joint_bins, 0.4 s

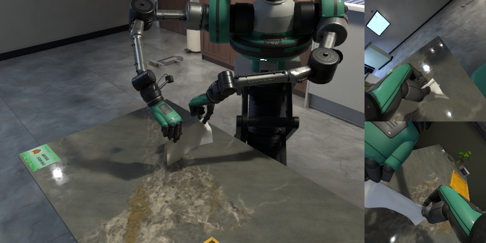R joints -42 108 26 98 134 -39 -61, 478 -344 103, -1 -1 -100, 57 82 -2, 0, tips 12 41 122, 17 53 124, 7 45 63, -10 43 56, -22 42 51. L joints 79 -9 -86 67 105 -64 -59, 344 -253 103, -5 -6 -100, 58 81 -8, 0, tips 16 -41 123, 18 -55 124, 7 -45 63, -11 -43 56, -22 -42 51. Torso joints 232. Camera 1533 -138 781, -86 -14 -49, -13 99 -5

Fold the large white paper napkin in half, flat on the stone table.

102 192 135 110 133 142 164 0 128 128 128 128 128 128 128 128 128 128 128 128 128 128 128 103 160 145 119 173 122 62 1 128 128 128 128 128 128 128 128 128 128 128 128 128 128 128 127
